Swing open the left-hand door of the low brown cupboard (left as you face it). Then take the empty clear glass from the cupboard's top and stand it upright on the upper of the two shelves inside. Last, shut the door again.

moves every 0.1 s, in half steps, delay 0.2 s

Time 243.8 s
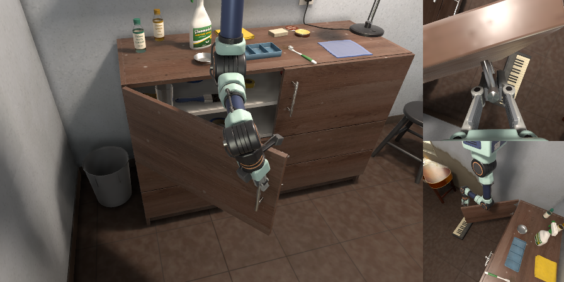C539 R539664410531591527565500424012e514602470

R556500600503478497500
R553500602503478497500
R548500603502478499500
R544500604502478499500
R538500601502480499500
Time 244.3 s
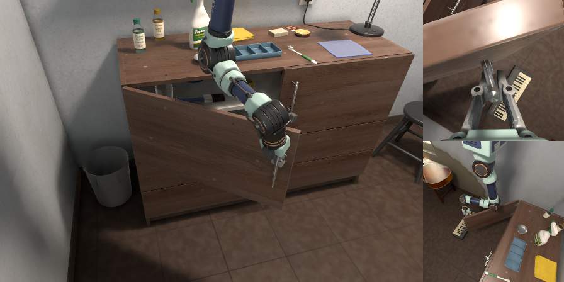C539 R555664435526591533579500438012e503599482

R534500599503480500500
R529500596503482500500
R523500596503482500500
R522500597502480499500
R517500598503480500500
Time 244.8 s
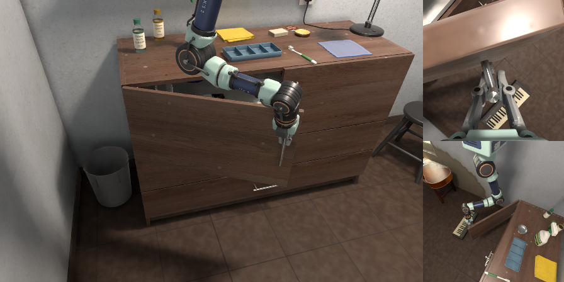C539 R565664461519591536589500454012e488597476

R516500599503482500500
R513500605503480500500
R508500611503478500500
R503500612503478500500
R501500612503478500500
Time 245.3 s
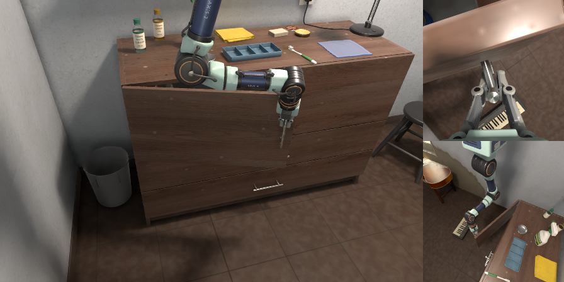C539 R570664488512591539596500470012e487598460

R495500615503478500500
R491500613503480500500
R489500596503482500500
R490500574501486502500
R491500552501490502500
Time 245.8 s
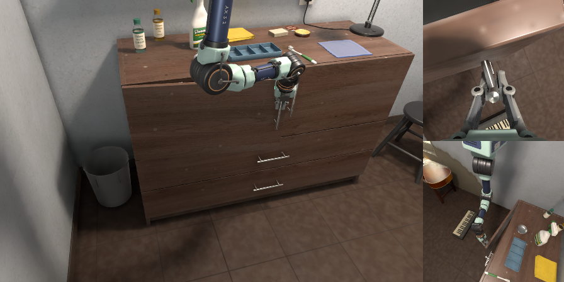C539 R570664518505591541599499490012e502601454

R494500534498492501500
R495500522498494501500
R496500519498496501500
R496500511500498500500
R498500504
